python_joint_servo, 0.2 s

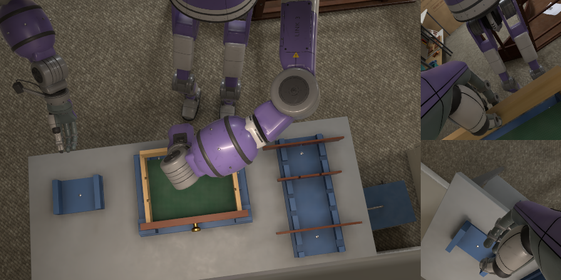R joints 34 74 -56 110 28 -31 -138, 468 -334 111, 94 27 -20, -17 -15 -97, 16, tips 15 31 125, 22 62 125, 4 62 125, -12 63 122. L joints 95 13 -106 69 121 -83 -114, 412 13 135, 6 2 -100, 96 28 6, 4, tips 16 -35 124, 26 -54 125, 4 -54 125, -12 -54 122. Torso joints 516. Base. Camera 622 112 1193, -22 -4 -98, -16 99 0
right.servo_j([0.589, 1.299, -0.975, 1.920, 0.487, -0.537, -2.407])
right.gripper.move(0.016)
right.move_thumb(0.015, 0.031, 0.125)
right.move_index(0.022, 0.062, 0.125)
right.move_middle(0.004, 0.062, 0.125)
right.move_ring(-0.012, 0.063, 0.122)
left.servo_j([1.661, 0.229, -1.846, 1.200, 2.114, -1.449, -1.994])
left.gripper.move(0.004)
left.move_thumb(0.016, -0.035, 0.124)
left.move_index(0.026, -0.054, 0.125)
left.move_middle(0.004, -0.054, 0.125)
left.move_ring(-0.012, -0.054, 0.122)
torso.move(0.516)
base.move(0.000, 0.000, 0.000)

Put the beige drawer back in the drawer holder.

right.move_index(0.022, 0.063, 0.125)
left.servo_j([1.658, 0.229, -1.847, 1.200, 2.109, -1.445, -1.994])
left.gripper.move(0.000)
left.move_thumb(0.018, -0.069, 0.108)
left.move_index(0.020, -0.038, 0.117)
left.move_middle(0.005, -0.045, 0.120)
left.move_ring(-0.012, -0.048, 0.120)
